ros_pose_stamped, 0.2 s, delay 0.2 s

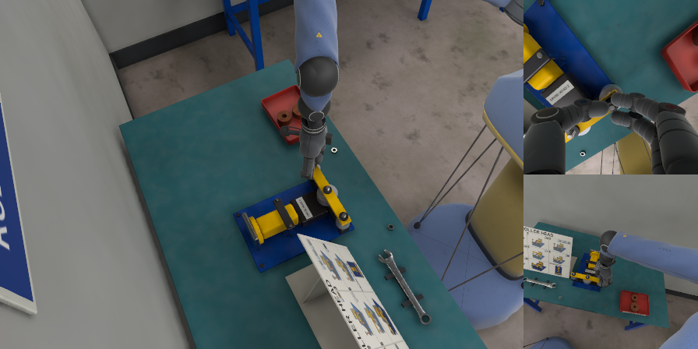R 628 -243 117, 0 0 -100, -61 -80 0, 3, tips 0 -15 158, 15 10 160, -15 11 161. Base. Camera 909 352 1182, -11 -50 -86, -93 35 -8
pose: {position: {x: 0.6281, y: -0.2428, z: 0.1171}, orientation: {x: -0.948, y: 0.320, z: -0.001, w: 0.001}}
gripper: {position: 0.0027}
thumb: {thumb_x: 0.0000, thumb_y: -0.0147, thumb_z: 0.1582}
index: {index_x: 0.0152, index_y: 0.0097, index_z: 0.1602}
middle: {middle_x: -0.0152, middle_y: 0.0113, middle_z: 0.1606}
base: {forward: 0.0000, left: 0.0000, turn_left: 0.000}

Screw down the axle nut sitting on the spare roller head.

pose: {position: {x: 0.6287, y: -0.2444, z: 0.1164}, orientation: {x: -0.764, y: 0.646, z: 0.000, w: 0.002}}
gripper: {position: 0.0000}
thumb: {thumb_x: 0.0000, thumb_y: -0.0047, thumb_z: 0.1531}
index: {index_x: 0.0152, index_y: 0.0007, index_z: 0.1552}
middle: {middle_x: -0.0152, middle_y: 0.0009, middle_z: 0.1546}
